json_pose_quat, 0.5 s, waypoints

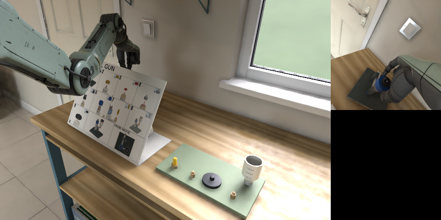R 718 430 180, 1 1 -100, 93 38 1, 30, tips 8 22 149, 31 88 150, 8 54 83, -13 51 74. Camera 85 -442 565, 62 61 -49, 71 -71 2
{"arm": {"position": [0.718, 0.430, 0.180], "rotation": [0.003, 0.559, 0.829, 0.005], "gripper": 0.030, "thumb": [0.008, 0.022, 0.149], "index": [0.031, 0.088, 0.150], "middle": [0.008, 0.054, 0.083], "ring": [-0.013, 0.051, 0.074]}}

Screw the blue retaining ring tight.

{"arm": {"position": [0.718, 0.429, 0.180], "gripper": 0.000, "thumb": [0.002, 0.039, 0.149], "index": [0.038, 0.071, 0.149]}}
